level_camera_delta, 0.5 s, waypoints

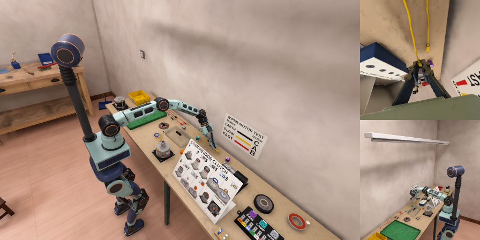R 317 975 986, 42 73 -54, 83 -7 55, 11. Base. Camera 1048, 3 59 81, 100 -5 0

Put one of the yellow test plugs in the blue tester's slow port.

R503434488522533485489 B500500500
